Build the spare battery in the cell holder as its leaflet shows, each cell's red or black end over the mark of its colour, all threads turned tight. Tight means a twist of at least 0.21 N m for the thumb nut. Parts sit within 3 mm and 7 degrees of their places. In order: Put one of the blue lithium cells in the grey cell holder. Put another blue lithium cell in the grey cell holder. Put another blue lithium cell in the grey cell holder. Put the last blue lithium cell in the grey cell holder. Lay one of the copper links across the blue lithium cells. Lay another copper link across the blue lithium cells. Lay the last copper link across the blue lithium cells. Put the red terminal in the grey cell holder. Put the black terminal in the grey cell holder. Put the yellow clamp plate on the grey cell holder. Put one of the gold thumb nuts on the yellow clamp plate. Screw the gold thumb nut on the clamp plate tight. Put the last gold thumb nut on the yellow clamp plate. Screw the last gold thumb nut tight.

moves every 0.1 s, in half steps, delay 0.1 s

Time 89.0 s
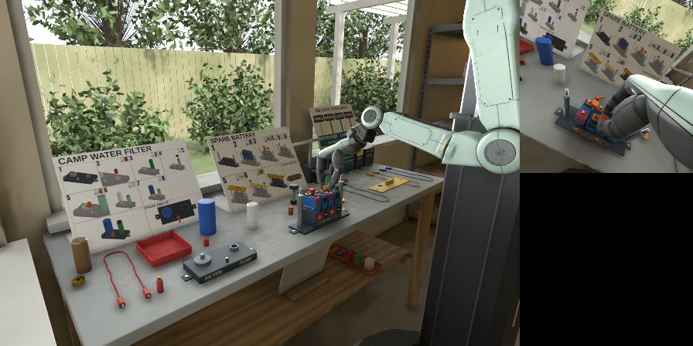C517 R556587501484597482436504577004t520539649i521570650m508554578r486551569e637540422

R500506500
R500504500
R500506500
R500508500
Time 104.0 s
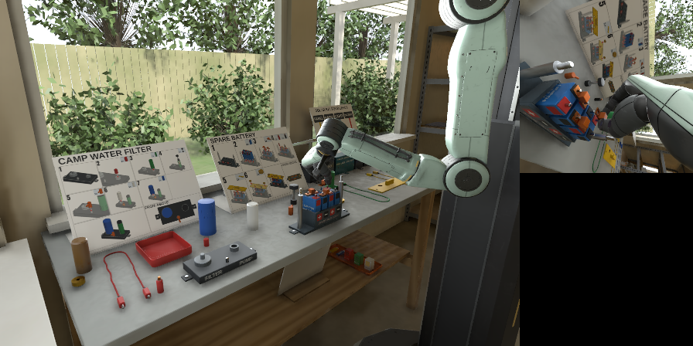C517 R556586511548579539440498580002t520542648i521573650m509554576r487552567e629561444

Rm500499502
hold
hold
R498504500
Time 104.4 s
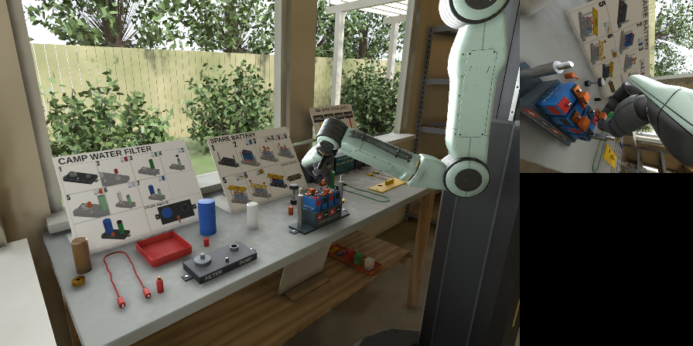C517 R556586511548579538440498580002t520542649i521573650m509553577r487551569e629561444

R498508500502502500500
R500508500
R500506500
R500506500
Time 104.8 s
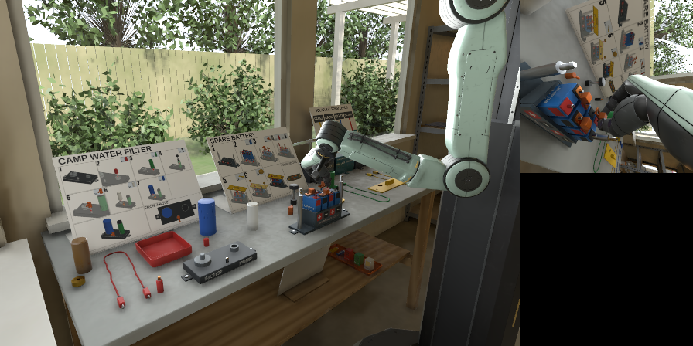C517 R556587511549578539441497580002t520542649i521573650m509553578r487551569e629561444

R500506500
R500506500
R500508498
R500508498
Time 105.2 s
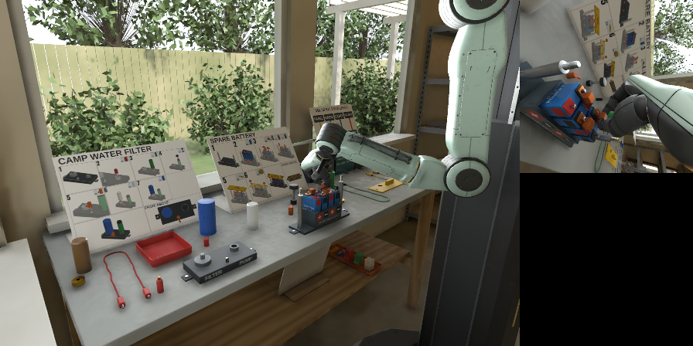C517 R556589511549578539441497580002t520542649i521573650m509553578r487551569e629561444

R500506500
R500504500
R500504500
hold
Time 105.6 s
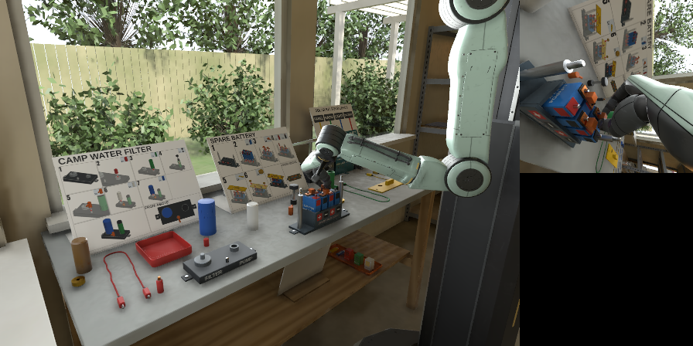C517 R556590511549578539441497580002t520542649i521573650m509553578r487551569e630561444

hold
Rt501505499i500496499m500500501
Rt500502500i500499500
Rt500499500i500501500m500500499
Rm500500499
Rt500499500
Rt500499500i500501500
Rt501497500i500503500
Rt500493500i499505500m500500502r500499503
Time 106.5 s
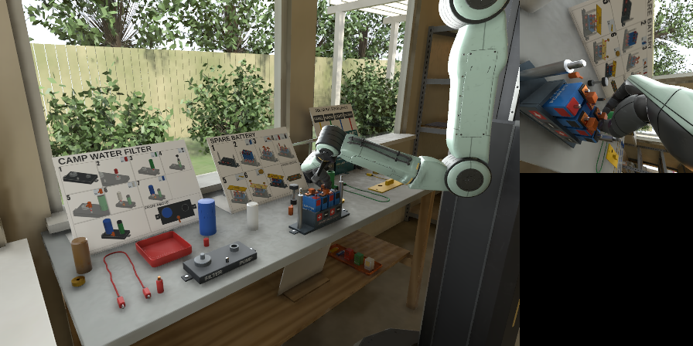C517 R556590511549578539441497580005t519540649i521575650m509553577r487551569e630561444

Ri499503500r500499506
R500498500t500497500m499499508r500499506
Ri500499500m499500506r500499506
Rm500500504r500498505
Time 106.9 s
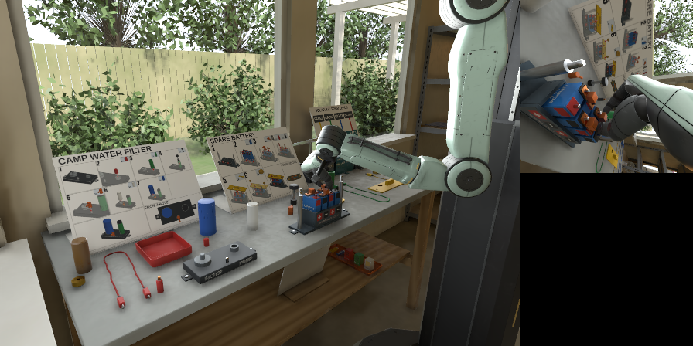C517 R556590511549578539441497580012t519535649i520579650m508552584r487550576e630561444

Rm500500503r500499503
Rm500500503
R500496500t500499500
R500480500t500496500i499503500m500500503
R496464498500496500500m500500503
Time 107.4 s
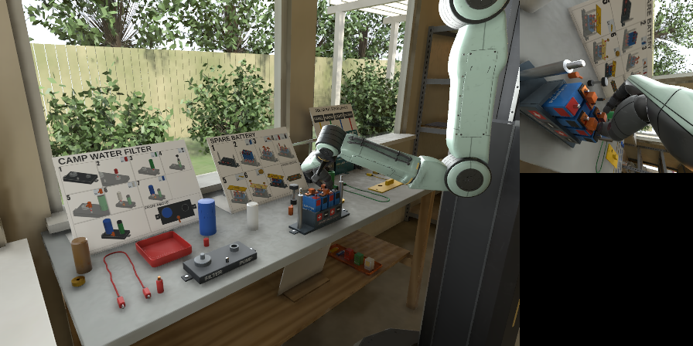C517 R556589511549578539441497580012t519534649i520579650m508552587r487548579e629561444

R476456481500482498500
R452456464500468498500i500501500
R434466449502456498500
R423478442502448498500
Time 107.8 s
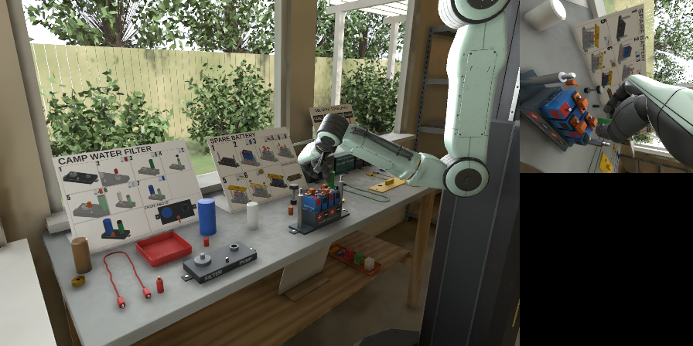C517 R550581507543578545430497572017t519531649i520581650m508552590r487548579e629561445

R421486438500444498500
R421492438500444498500
R422496436500444500500
R422498434500444500500
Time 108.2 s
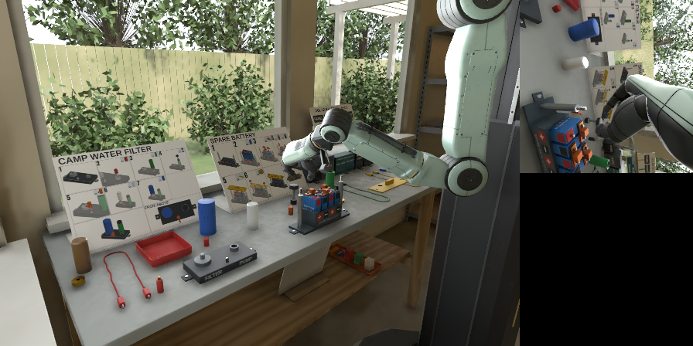C517 R530577493520576562406498533017t519531649i520582650m508552590r487548579e628561446

R424502434500444500500
R424506436500444502500
R426508436500444502500
R428510434500444500500
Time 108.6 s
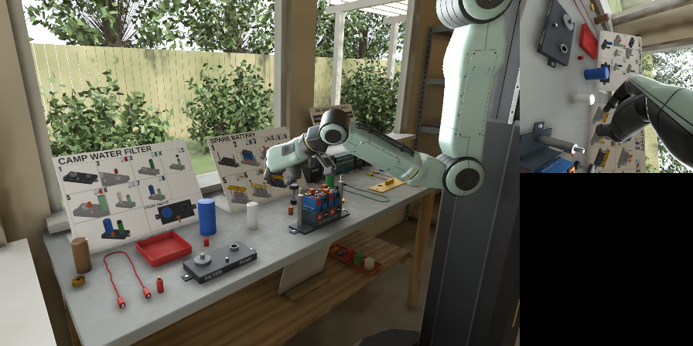C517 R514577480497575565400499496017t519531649i520582650m508552590r487548579e626562446

R426512434500444500500
R426512434500444502500
R427514436500446502500
R427516436500446502500
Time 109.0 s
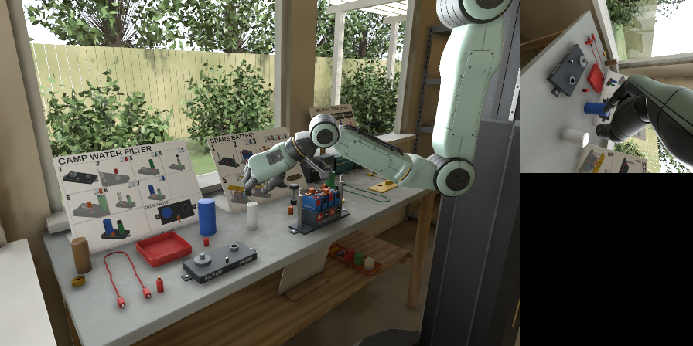C517 R495580463467574558413500451017t519531649i520582650m508552590r487548579e618562447

R428518434500446502500
R430520435500446502500
R429522437500446502500
R429524437500448502500
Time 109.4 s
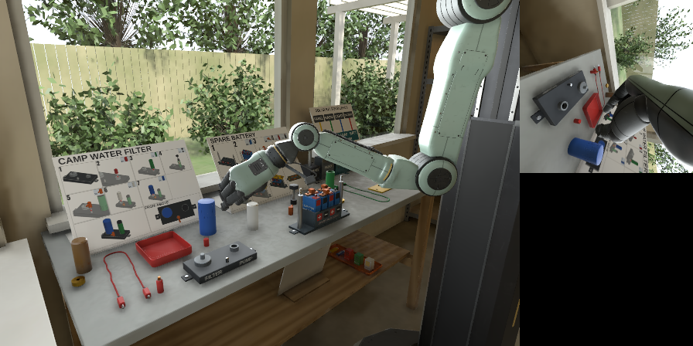C517 R480583450449574544435501424017t519531649i520582650m508552590r487548579e608561447

R430524435498448502500
R432526435498448502500
R433528437500450502500
R437528440500454502500
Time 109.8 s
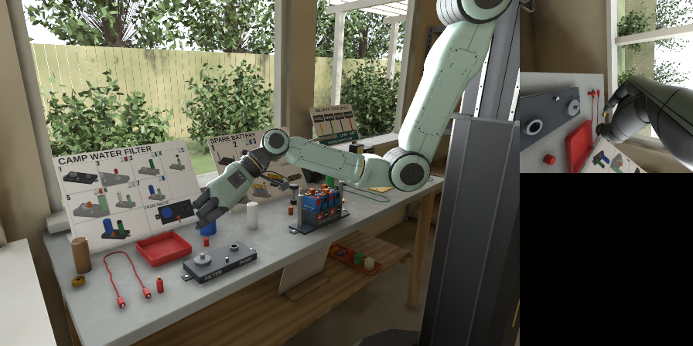C517 R462589432434572518474501403017t519531649i520582650m508552590r487548579e586556448

R445526445498458502500
R452526450498462502500
R457526454498466502500
R463526461500472500500
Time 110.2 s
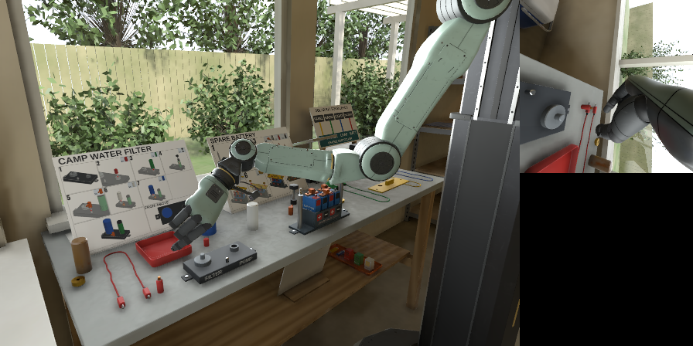C517 R450595419430571497504501400017t519531649i520582650m508552590r487548579e568548448

R468526466500476500500
R472526470498478500500
R482526480498484500500
R491526489500492500500
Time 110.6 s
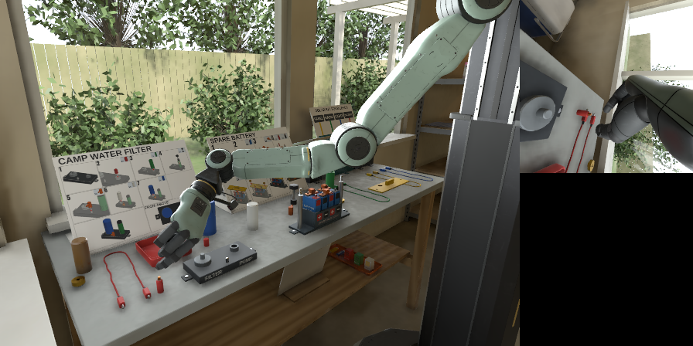C517 R443600412431571485521500402017t519531649i520582650m508552590r487548579e557540448

R499518496
R500506500
R500502500
hold
